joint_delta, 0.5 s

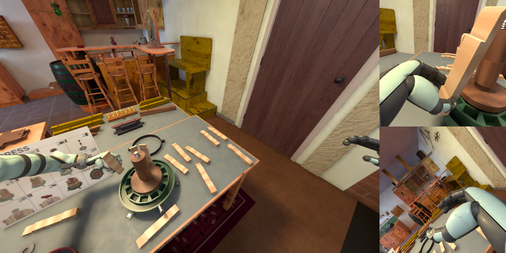R joints -2 40 55 115 142 -87 75, 338 -422 390, 21 98 3, 98 -21 -1, 42, tips 13 12 105, 20 67 105, 6 67 105. L joints 76 74 -119 70 6 73 86, 470 324 132, -29 -76 -59, -89 44 -13, 25, tips 12 -19 104, 20 -56 106, 5 -57 104. Torso joints 249. Base. Head 0 32. Camera 134 -11 628, 78 0 -62, 0 -100 -1

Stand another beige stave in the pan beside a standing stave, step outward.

R500500501500501500500501t500500500i500500500m500499500 L443411529391516649539485t502485496i499510497m500505498 B500500500 E499500
